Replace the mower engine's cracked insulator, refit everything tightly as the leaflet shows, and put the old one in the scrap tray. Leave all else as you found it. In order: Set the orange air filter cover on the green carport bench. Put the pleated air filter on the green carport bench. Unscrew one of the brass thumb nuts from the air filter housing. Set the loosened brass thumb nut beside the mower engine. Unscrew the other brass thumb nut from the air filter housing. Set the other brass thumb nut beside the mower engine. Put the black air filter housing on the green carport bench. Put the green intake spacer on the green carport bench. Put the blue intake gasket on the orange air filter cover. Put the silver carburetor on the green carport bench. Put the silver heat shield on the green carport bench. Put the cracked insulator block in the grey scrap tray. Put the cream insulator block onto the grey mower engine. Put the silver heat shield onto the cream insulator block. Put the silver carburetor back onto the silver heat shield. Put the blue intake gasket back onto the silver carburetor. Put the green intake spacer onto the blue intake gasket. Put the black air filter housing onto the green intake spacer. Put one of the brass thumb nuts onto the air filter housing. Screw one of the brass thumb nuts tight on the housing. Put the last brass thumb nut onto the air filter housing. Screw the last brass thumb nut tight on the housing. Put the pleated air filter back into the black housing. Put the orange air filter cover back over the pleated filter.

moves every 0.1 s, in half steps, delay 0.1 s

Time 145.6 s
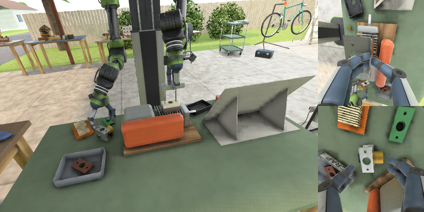C531 R428612407493599490555512583077t500452645i512547646m488547647e434557514 L513568406496598520517520404000t500507644i512493646m488494646e529537492

L500510503
L500512503
hold
hold
hold
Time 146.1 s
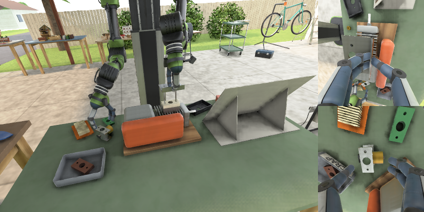C531 R428611407493599490555512583077t500452645i512547646m488547647e434557514 L513570406496598520517521404000t500507644i512493646m488494646e529537493

hold
L499500504500500500500
L498500503
hold
L501498498
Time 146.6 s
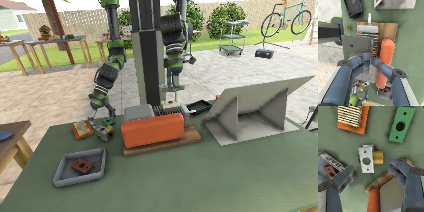C531 R428612407493599490555512583077t500452645i512547646m488547647e434557514 L513570406496598521517521404000t500507644i512493646m488494646e529537493

hold
L506496499
hold
L506496502
L505496503
hold
